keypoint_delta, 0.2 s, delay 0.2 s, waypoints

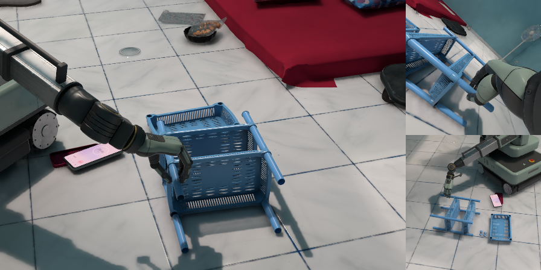R -73 827 1202, 26 96 -1, 92 -25 29, 13, tips 15 31 124, 21 60 125, 5 58 125, -13 55 122. Camera 989, -1 51 86, 100 1 0

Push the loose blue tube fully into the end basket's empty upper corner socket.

R502504493508497519484503511t501522492i499488495m499493497r501496498
